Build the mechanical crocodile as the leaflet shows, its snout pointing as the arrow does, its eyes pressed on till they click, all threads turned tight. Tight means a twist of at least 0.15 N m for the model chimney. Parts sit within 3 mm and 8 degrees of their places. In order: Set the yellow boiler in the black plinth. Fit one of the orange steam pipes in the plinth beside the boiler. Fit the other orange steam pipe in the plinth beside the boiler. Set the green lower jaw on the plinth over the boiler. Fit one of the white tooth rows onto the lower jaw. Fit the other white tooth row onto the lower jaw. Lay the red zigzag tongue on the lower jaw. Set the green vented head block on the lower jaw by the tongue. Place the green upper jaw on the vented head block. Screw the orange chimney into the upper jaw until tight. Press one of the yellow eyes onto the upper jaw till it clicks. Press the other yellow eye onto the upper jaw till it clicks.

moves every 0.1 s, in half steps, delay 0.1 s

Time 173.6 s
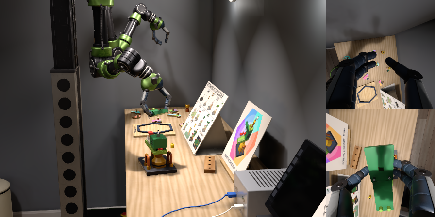C513 R489600672521594474405513471048t500468645i512533646m488533647e422566757 L492551930531591527595473484020t500519646i512482646m488483647e420566870

R527510503512500508500
R553522505524500519500
R571532507531500525500
R569540506532500528500
R553540503532502528500
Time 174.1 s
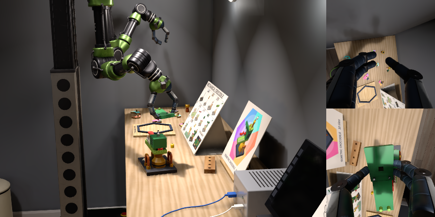C513 R495604673514598484404509472048t500468645i512533646m488533647e426566749 L491551930531591527595473484020t500519646i512482646m488483647e420566870

R532536501529502525500
R515522501520500518500
hold
hold
R498500501502500499500
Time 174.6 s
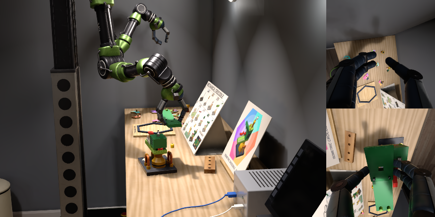C513 R502611674498600501404498473048t500468645i512533646m488533647e435564737 L492551930531591527595473484020t500519646i512482646m488483647e419566870

R498498501
hold
hold
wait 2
R497498503
hold
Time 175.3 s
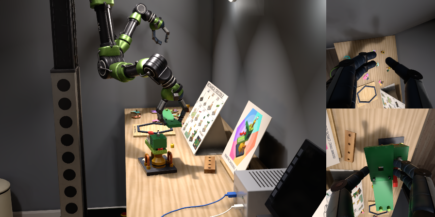C513 R502611674498600502404499473048t500468645i512533646m488533647e435564737 L492551930531591527595473484020t500519646i512482646m488483647e419566870

R497498503
hold
hold
R479500495
R462502489
R445506485
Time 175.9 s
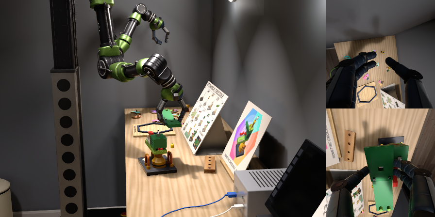C513 R502611674498600502404499473048t500468645i512533646m488533647e435565737 L492551930531591527595473484020t500519646i512482646m488483647e419566870

R438506483
R440506484500502500500
R448504488
R465502492
hold
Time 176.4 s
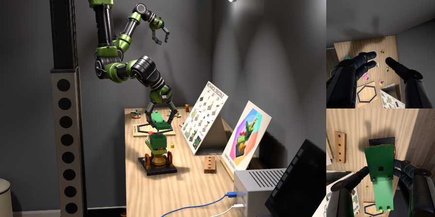C513 R490612671498600502404499473048t500468645i512533646m488533647e431565739 L491551930531591527595473484020t500519646i512482646m488483647e419566870

hold
Rm500480494
hold
hold
R498502501
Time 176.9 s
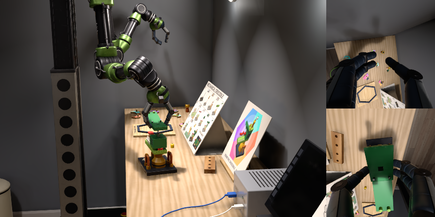C513 R488613670498600502404499474048t500468645i512533646m488533646e431565740 L492551930531591527595473484020t500519646i512482646m488483647e420566870

R498506501
R498510501
R497512499
R497512499
R498512501
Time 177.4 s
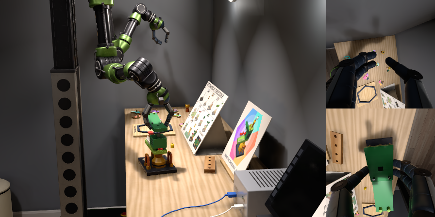C513 R488614670498600502404499474048t500467645i512533646m488532646e431565740 L492551930531591527595473484020t500519646i512482646m488483647e419566870

R498512501
R498512501
R498512501
R498512501
R498512501
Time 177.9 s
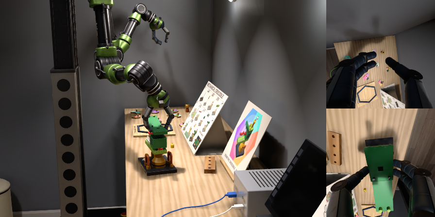C513 R488617670498600502404499474048t500467645i512533646m488532646e431565740 L492551930531591527595473484020t500519646i512482646m488483647e419566870

R498512501
R498512501
R498512501
R498512501
R498512501
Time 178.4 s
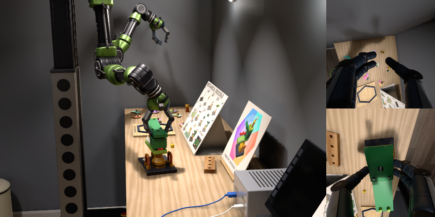C513 R488620670498600502404499474048t500467645i512533646m488532646e431565740 L492551930531591527595473484020t500519646i512482646m488483647e419566870

R498510501
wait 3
Rt500511498i500491498m500490498
Rt500501500i500499500m500499500
Rt500498500i500501500m500501500
Rt500497500i500503500m500503500
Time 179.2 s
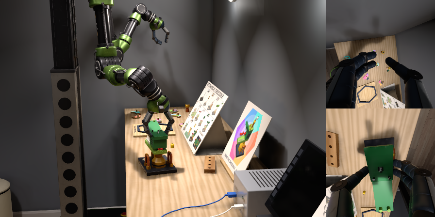C513 R488622670498600502404499474051t500466645i512534647m488534646e431565740 L492551930531591527595473484020t500519646i512482646m488483647e420566870

Rt500497500i500504500m500503500
Rt500493500i500507500m500507500
Rm500505500
Ri500504500m500504500
Ri500501500
hold
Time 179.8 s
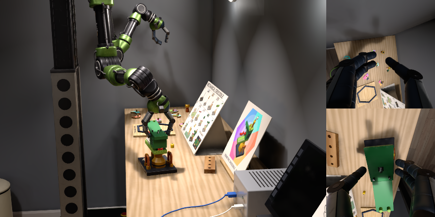C513 R488622670498600502404499474065t500458645i512541646m488540646e431565740 L492551930531591527595473484020t500519646i512482646m488483647e420566870

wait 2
R498490501
R498472501
R498452501
R498436501
R497434499
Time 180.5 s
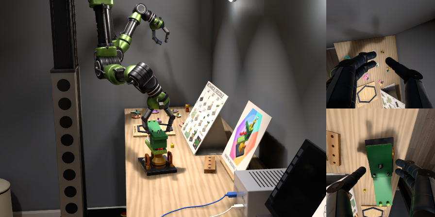C513 R488619670498600502404499474065t500458645i512541647m488541646e431565740 L492551930531591527595473484020t500519646i512482646m488483647e419566870

R497442499
R497460499
R498478501
R498490501
hold
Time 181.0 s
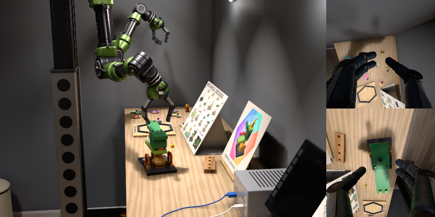C513 R488608670498600502404499474066t500458645i512541647m488541646e431565739 L492551930531591527595473484020t500519646i512482646m488483647e419566870

hold
hold
R504468511487498488500 L510532498495498504500t500508499i500492500m500491500
R514436525476498475500 L525566497489494506500t500513499i500487500m500486500
R529400542468496465500 L536606495488492507500t500512500
R542380559464496462500 L541630495487492505500t500507500
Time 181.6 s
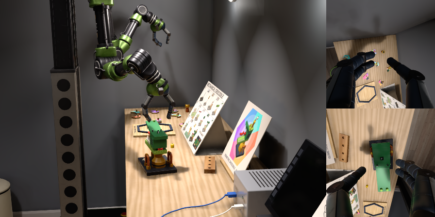C513 R489606671501600498404501473066t500458645i512541646m488541646e429566743 L493553930530592526595473485026t500523646i512479647m488479647e419566869

R552368568473494468500 L544644492490492502500
R556364573484494476500 L546648491492492497500
R562366573498494484500 L549648488495492493500
R562370573504494488500 L550648485497490493500
R560382567506494487500 L554646486497490493500
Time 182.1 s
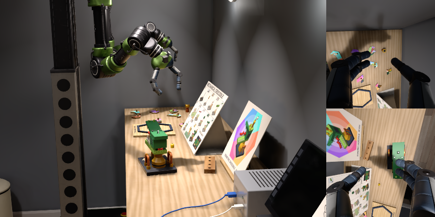C513 R499580683523595479406515468066t500458645i512541647m488541646e425566751 L502581928526595519597475493046t500532645i512470647m488469647e413566862

R554394563502494484500 L559646486495490493500
R545412556499496485500 L566642488491488499500
R536428549497496486500 L572636487486488509500
R528444539 L575622489479488523500
R522456530 L575606489473488531500
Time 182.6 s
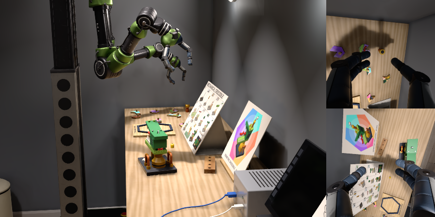C513 R513557696533592481410525465066t500458645i512541647m488541646e431566745 L516614925525595516597474503046t500532645i512469647m488469647e416566864

R515472518 L563588491475488535500
R507486508499500498500 L548572492478490532500
L529558493485494523500
R496498500 L515546494
L506528498
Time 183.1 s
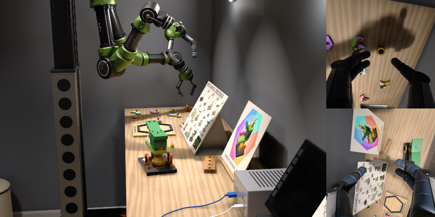C513 R516551700535592480410526464066t500458645i512541647m488541646e434566744 L528634922502600502599498512046t500532645i512469647m488469647e436562876

L502514499498500501500
L500504500
hold
hold
hold
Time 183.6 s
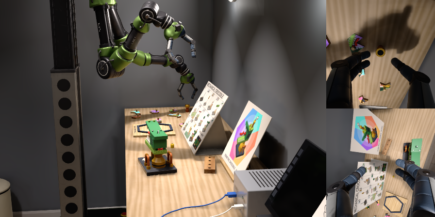C513 R516551700535591480411527464066t500458645i512541647m488541646e434566744 L529637922500600500599500513046t500532645i512469647m488469647e439561877

L498516501500504500500
L498536501500506500500
L498550501500506500500
L498554501
L497548499
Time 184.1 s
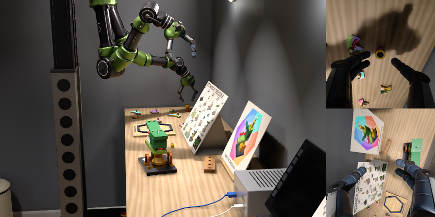C513 R516551700535591480411527464066t500458645i512541647m488541646e434566744 L529642922500600500599500510046t500532645i512469647m488469647e441560878

L497538499502502499500
hold
L497510499
L497502499500500500500
hold
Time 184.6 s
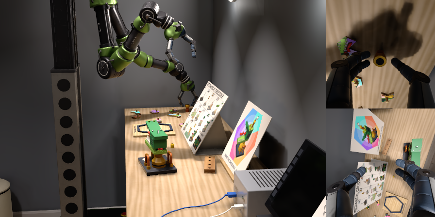C513 R516551700535591480411527464066t500458645i512541647m488541646e434566744 L529650922500600500600500509046t500532645i512469647m488469647e443559880

hold
Lt500496500i500504500m500504500
Lt500488500i500512500m500512500
Li500512500m500512500
Lt500488500i500512500m500512500
Lt500498499i500502499m500502499
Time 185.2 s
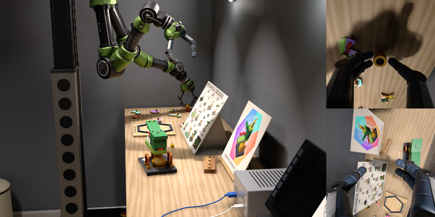C513 R516551700535591480410527464066t500458645i512541647m488541646e434566744 L529650922500600500600500509029t500523645i512478647m488477647e443559880

Lt500493497i500505498m500505498
Lt500487494i500509496m500510496
Lt500483494i500512496m500513496
L498494501t500485495i500512496
L498474501
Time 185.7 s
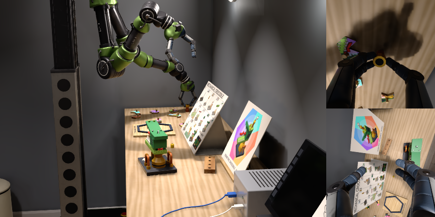C513 R516551700535591480410527464066t500458645i512541647m488541646e434566744 L529650922500600500600500509020t500518644i512482646m488481646e443559880

L498452501t500487495
L497438499
L497438499
L497456499
hold
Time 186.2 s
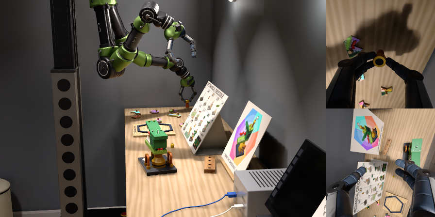C513 R516551700535591480410527464066t500458645i512541646m488541646e434566744 L529641922500600500600500509019t500518644i512482646m488481646e440561878

L498490501
hold
hold
hold
B499498500
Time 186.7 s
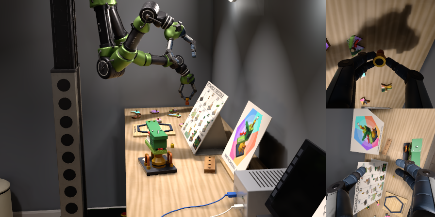C513 R516551700535591480410527464066t500458645i512541647m488541646e434566744 L529638922500600500600500509019t500518644i512482646m488481646e440561877

B496492500
B493483500
R495500493502500499500 B489474500
B485465500
B482458500
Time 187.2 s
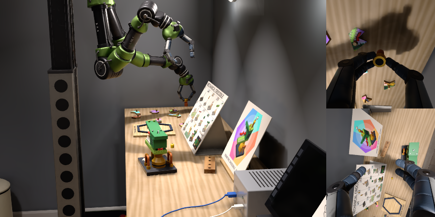C513 R513551693535591480410527464066t500458645i512541647m488541646e431566737 L526639914500600500600500509019t500518644i512482646m488481646e437561870

B479452500
B477447499
R498500501 B475443499
B474440500
B474438500
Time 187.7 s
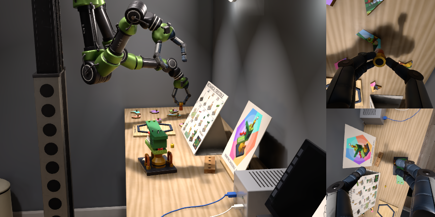C513 R504551662535591480410527464066t500458645i512541647m488541646e422566708 L517639883500600500600500509019t500518644i512482646m488481646e428561842

B474438500
B474440500
B475443500
B477446500
Li500512496m500513495 B479451500
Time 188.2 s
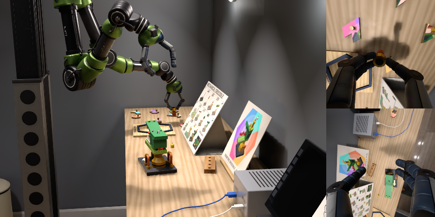C513 R493551626535592481410527465066t500458645i512541647m488541646e412566674 L506638848500600501600500509019t500518644i512482646m488481646e418561807

B481457499
B485465499
B488473500
B492481500
B496490500
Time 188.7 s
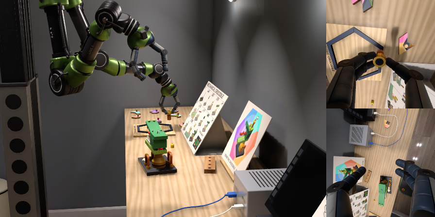C513 R486551605535592481410527465066t500458645i512541647m488541646e404566651 L500638827500600501600500509019t500518644i512482646m488481646e411561785

hold
hold
hold
hold
hold
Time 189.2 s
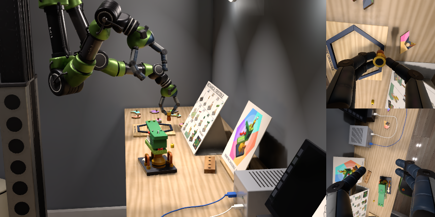C513 R486551605535592480410527465066t500458645i512541647m488541646e404566648 L500639827500600500600500509019t500518644i512482646m488481646e410561782

hold
hold
hold
hold
L496474474502506495500
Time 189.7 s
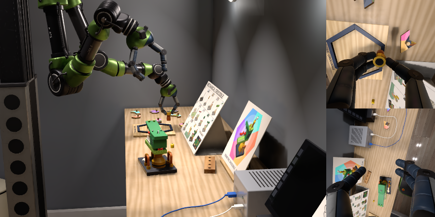C513 R486551604535592481410527465066t500458645i512541647m488541646e404566648 L500638826500600500600500509019t500518644i512482646m488481646e410561782

L493448443505514490500
L489426404508522482500
L488416378510526477500
L486416362510528475500
L486418358508528476500
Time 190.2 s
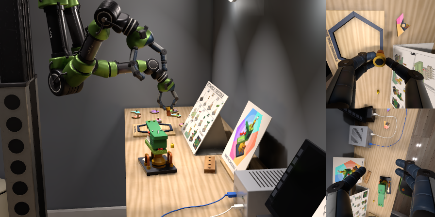C513 R486551605535591480410527465066t500458645i512541647m488541646e404566648 L499627811511599505599490496019t500518644i512482646m488481646e399565774

L488422355506528476500
L489426352502528478500
L488430350500528478500
L489434348497528482500
L488440344496528484500
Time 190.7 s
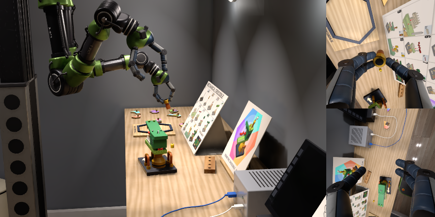C513 R486551604535592480410527465066t500458645i512541647m488541646e404566648 L496612784526596505595476478019t500518644i512482646m488481646e381566765

L490444343494528489500
L490450343493528492500
L489454342492528497500
L490462339494528502500t500488496i500513496
L490466339496530506500
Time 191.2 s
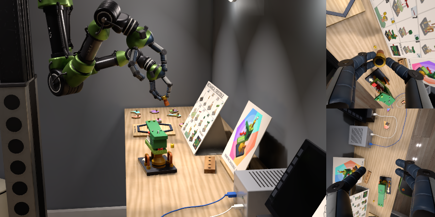C513 R486551604535592480410527465066t500458645i512541647m488541646e404566648 L494600748533594496586468460019t500518644i512482646m488481646e375566767

L491472336497530510500
L491478335499530513500
L492486332500528517500
L492492332504528522500
L492498334509528522500
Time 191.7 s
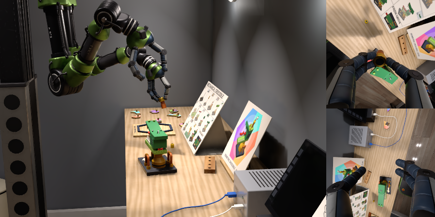C513 R486551604535592480410527465066t500458645i512541646m488541646e404566648 L491596714524597490578475443019t500519645i512482646m488482646e386566765

L493504336511528524500
L492512345514528525500
L492518360513526523500
L492524383512522519500
L493526409509518514500
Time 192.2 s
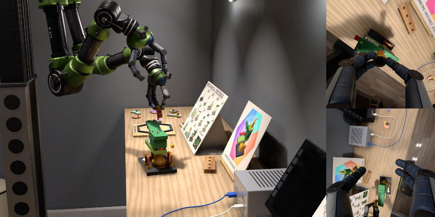C513 R486551604535592480410527465066t500458645i512541647m488541646e404566648 L489599682506600496568494427019t500519645i512482646m488482646e405562750

L495530436505510509500
L494530457
L495522476501502502500
L496512491
hold
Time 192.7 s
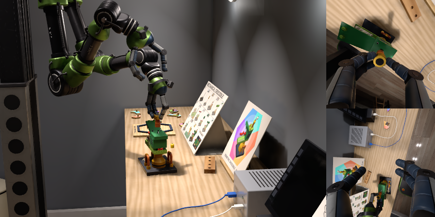C513 R486551604535592481410527465066t500458645i512541647m488541646e404566648 L488604670500600500564500423019t500519645i512482646m488482646e412558740

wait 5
L497498503
hold
hold
hold
L498504501
L497508499
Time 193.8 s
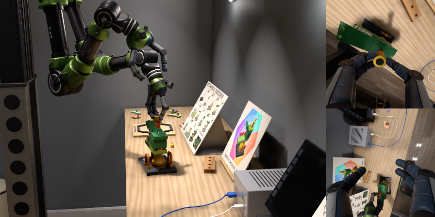C513 R486551604535592481410527465066t500458645i512541646m488541646e404566648 L488605670500600500564500423019t500519645i512482646m488482646e412558740

L497510499
L497510499
L498510501
L498512501
L498512501
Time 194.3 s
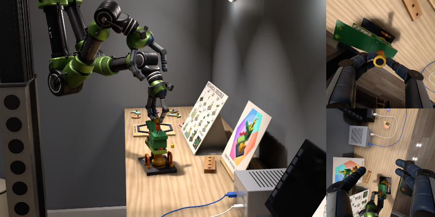C513 R486551604535592481410527465066t500458645i512541646m488541646e404566648 L488607670500600500564500423019t500519645i512482646m488482646e412558740

L498512501
L497510503
L497508503498500501500
hold
L496496501500500500500
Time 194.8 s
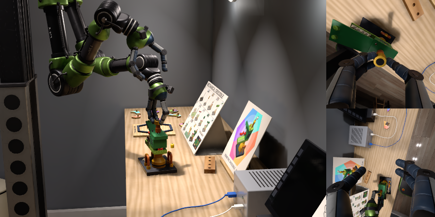C513 R486551604535592481410527465066t500458645i512541647m488541646e404566648 L489609669500600500564500423019t500519645i512483646m488482645e412558740

hold
hold
hold
hold
hold
L495498504500542500500
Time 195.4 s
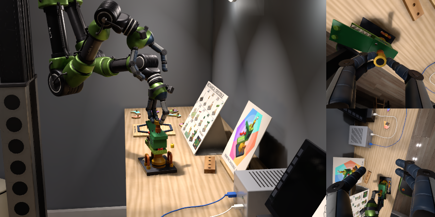C513 R486551604535592481410527465066t500458645i512541646m488541646e404566648 L489609669500600500564500423019t500519645i512483646m488483645e412558740

L495498504500586500500
L494498502498618501500t500485495i500511496m500510497
L494498502498630501500
L494498502498634501500
L494498502498636501500
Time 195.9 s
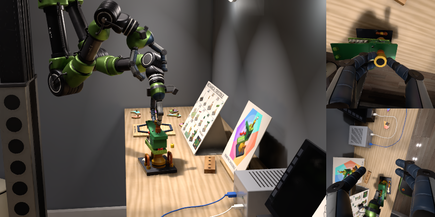C513 R486551604535592481410527465066t500458645i512541647m488541646e404566648 L488609669500600501514501401019t500520645i512484646m488483646e417556740

L494498502498636501500
L495498504499636503500
L495498504499634503500
L495498504499626503500
L495498504499590503500
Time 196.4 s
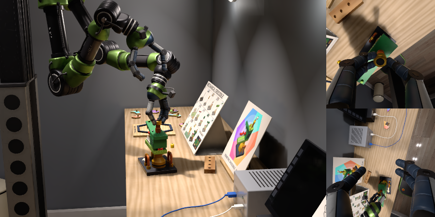C513 R486551604535592481410527465066t500458645i512541647m488541646e403566648 L488609669501600500433501426019t500520645i512483646m488483646e430546732

L495498504499550503500
hold
hold
hold
hold
